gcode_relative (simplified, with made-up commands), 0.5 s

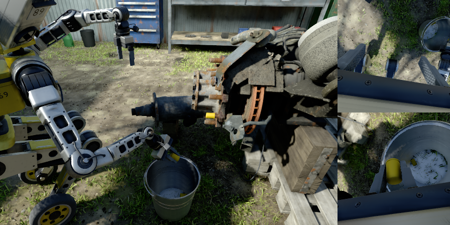R 464 -460 365, 54 -34 -77, -82 -41 -40, 27. L 461 -68 742, 0 0 -100, 0 -100 0, 110. Camera 5 -991 1096, 51 65 -56, 78 -62 0

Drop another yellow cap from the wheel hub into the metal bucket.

T1 G91 G1 X-6.8 Y-1.5 Z-70.3 A4.2 B7.1 C0.2 S0.4
